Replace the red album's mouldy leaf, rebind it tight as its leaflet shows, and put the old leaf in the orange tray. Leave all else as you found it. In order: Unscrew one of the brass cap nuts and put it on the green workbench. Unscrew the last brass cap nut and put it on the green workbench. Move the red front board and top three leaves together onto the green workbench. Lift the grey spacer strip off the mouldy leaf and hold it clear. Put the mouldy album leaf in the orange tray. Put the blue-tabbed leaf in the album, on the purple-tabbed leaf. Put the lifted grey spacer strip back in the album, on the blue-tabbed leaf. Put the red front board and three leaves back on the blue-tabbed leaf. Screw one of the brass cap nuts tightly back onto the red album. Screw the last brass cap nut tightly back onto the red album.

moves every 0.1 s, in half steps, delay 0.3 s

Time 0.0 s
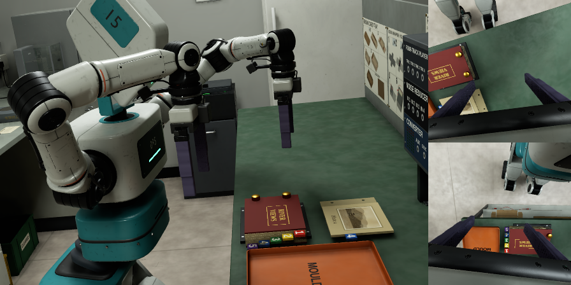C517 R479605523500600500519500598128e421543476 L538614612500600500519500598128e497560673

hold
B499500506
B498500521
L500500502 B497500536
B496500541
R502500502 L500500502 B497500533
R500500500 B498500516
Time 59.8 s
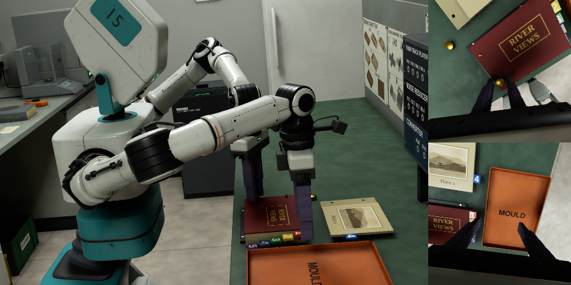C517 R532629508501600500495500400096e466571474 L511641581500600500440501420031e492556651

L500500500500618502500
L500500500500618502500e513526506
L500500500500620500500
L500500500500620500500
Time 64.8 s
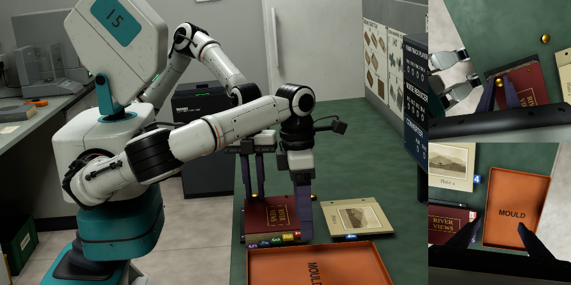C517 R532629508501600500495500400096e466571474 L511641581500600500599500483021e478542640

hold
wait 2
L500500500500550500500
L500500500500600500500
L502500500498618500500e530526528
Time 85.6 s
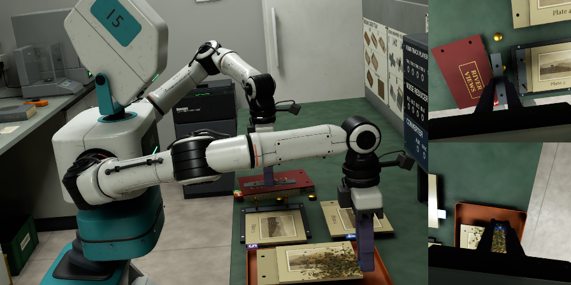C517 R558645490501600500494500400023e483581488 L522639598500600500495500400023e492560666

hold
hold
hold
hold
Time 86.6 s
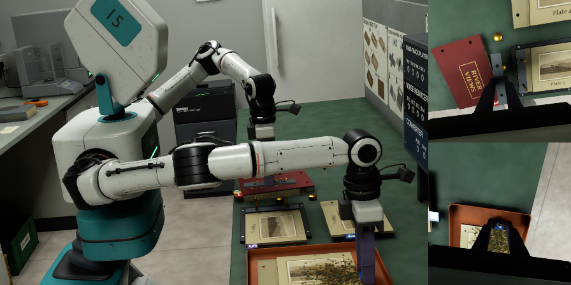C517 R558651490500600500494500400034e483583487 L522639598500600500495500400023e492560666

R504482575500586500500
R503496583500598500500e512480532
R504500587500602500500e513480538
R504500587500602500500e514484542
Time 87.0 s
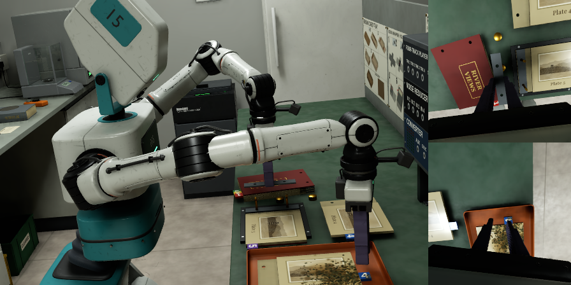C517 R559643498500600500462500407034e484579490 L522639598500600500495500400023e492560666

R504500585502600500500
R503502579502594500500
R504508559500572500500
R503514537500546500500
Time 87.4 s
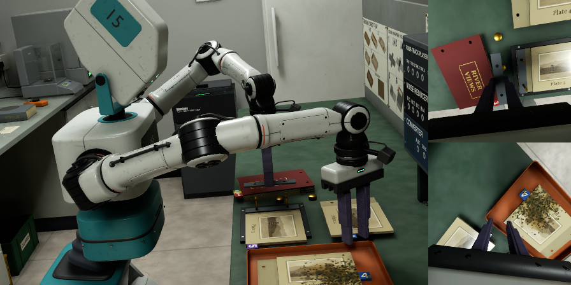C517 R560643517500600499409500459034e486575498 L522639598500600500495500400023e492560666

R500512516502522500500
R499504504
R500500500500500500500
hold
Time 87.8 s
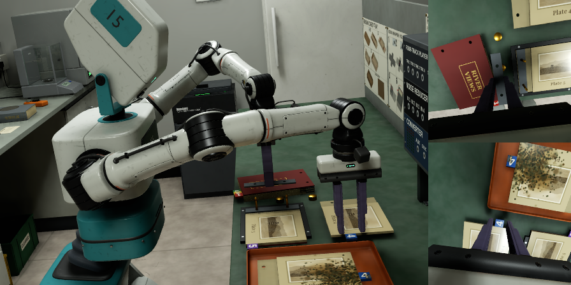C517 R560645528500600500400500506034e489574505 L522639598500600500495500400023e492560666

hold
R500508498
R500516498
R500520500
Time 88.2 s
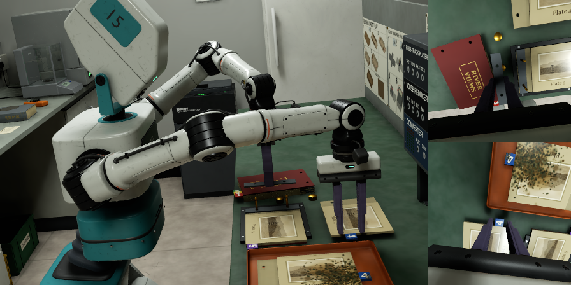C517 R560645528500600500400500506034e489574505 L522639598500600500495500400023e492560666

R500520500
hold
R500504500
hold
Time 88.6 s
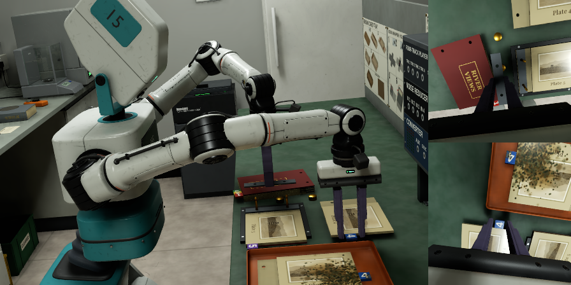C517 R560648528500600500400500506034e489576505 L522639598500600500495500400023e492560666

R500500502500500500466
hold
R500500500
hold
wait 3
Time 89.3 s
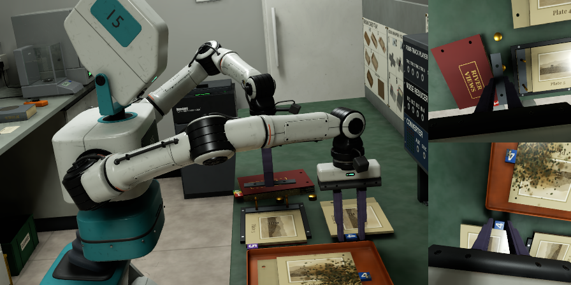C517 R560649528500600500400500506029e489576505 L522639598500600500495500400023e492560666

hold
R496484499
R488468500
R457456502
R425456504
R402464505
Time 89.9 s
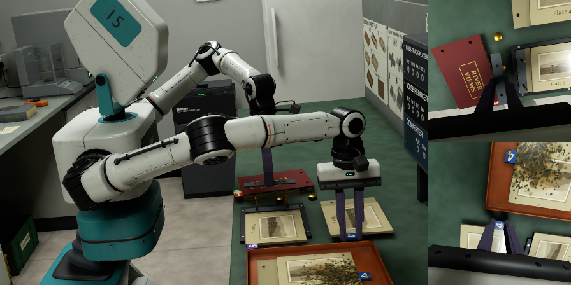C517 R560648528500600499400500506023e489576504 L522639598500600500495500400023e492560666

R392478505
R390490505e437466441
R390496505e439472447
R392500505e442482452
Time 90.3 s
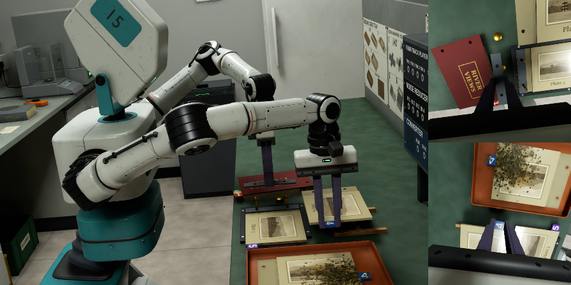C517 R546640529501600499400501506023e480566494 L522639598500600500495500400023e492560666

R400502504e447490458
R427506502
R455510502
R480508501
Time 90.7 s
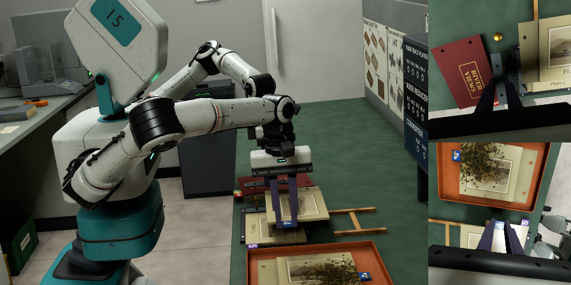C517 R522638530501600499400501506023e466560482 L522639598500600500495500400023e492560666

hold
hold
hold
R500510500
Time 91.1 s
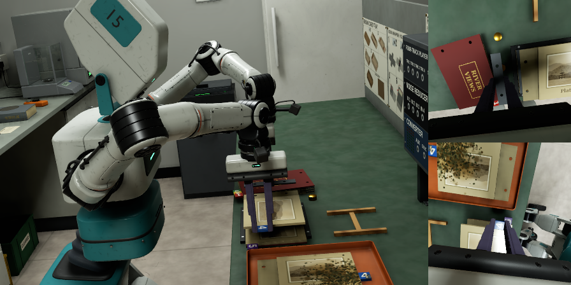C517 R511640531500600499400500506023e460559477 L522639598500600500495500400023e492560666

R500518500
R500530500
R500536500
R500534500
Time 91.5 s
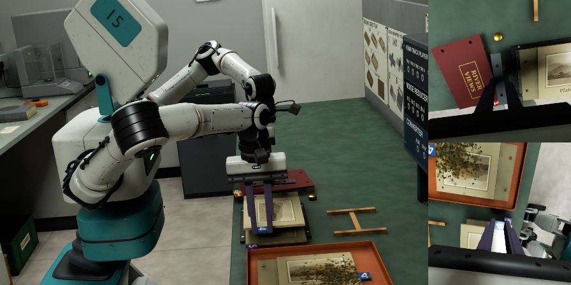C517 R511641531500600499400500506023e461560477 L522639598500600500495500400023e492560666

R500524500
R500514500
hold
hold
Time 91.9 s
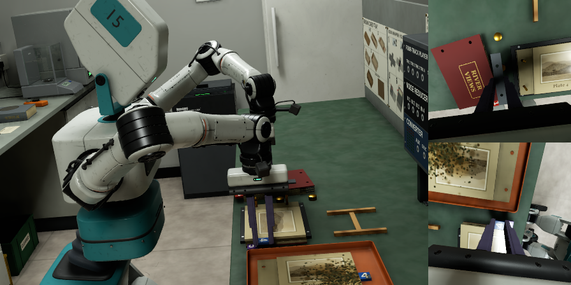C517 R511648531500600499400500506023e463562477 L522639598500600500495500400023e492560666

R500500500500500500511
hold
hold
hold
R500498500 L500500498
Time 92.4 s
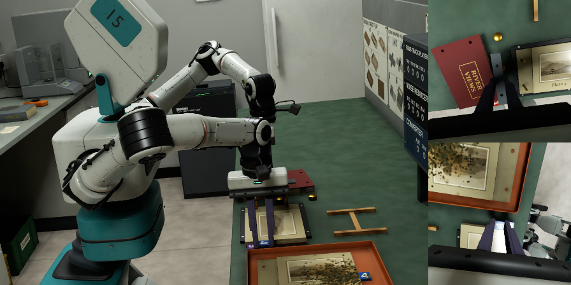C517 R511649531500600500400500506023e463563477 L522639598500600500495500400023e492560666

R500490500 L498500484
R500476500 L497500465
R500462500 L496502443
R500452500 L498502427e509498435
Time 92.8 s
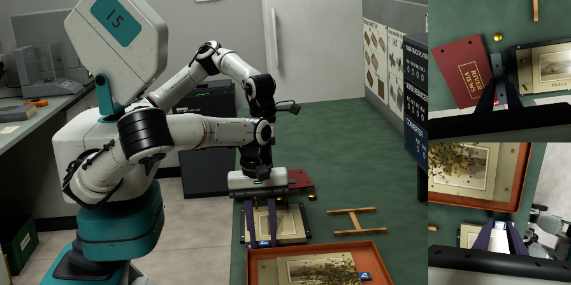C517 R511649531500600500400500506034e463562477 L522639597500600500495500400023e492560664

R500458500 L497502435
R500470498 L498500455
R500484500 L499500478
hold
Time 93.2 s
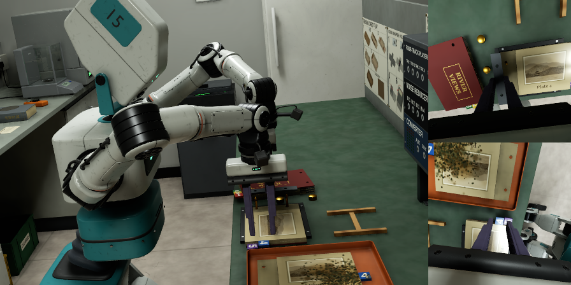C517 R511640531500600500400500506034e461560477 L521640585500600501495501400023e494560655

hold
hold
hold
L502502502500502500500
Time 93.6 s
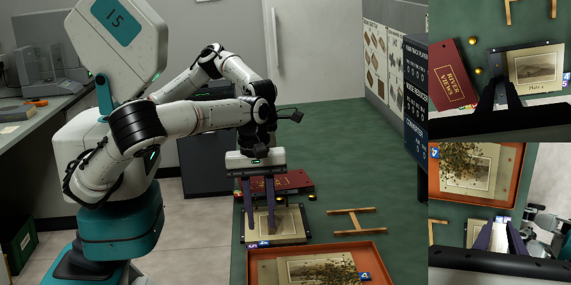C517 R511638531500600500400500506034e460559477 L521640580500600500495500400023e494560650

L502508502
L500518500
L498528500
L500536500
L500532500
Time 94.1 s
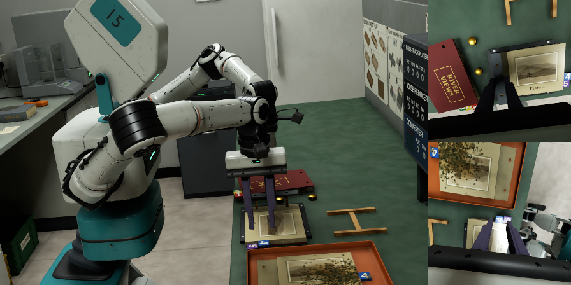C517 R511638531500600500400500506034e460559477 L521641581500600500494500400023e495560650

L500524500
L500514500
hold
hold
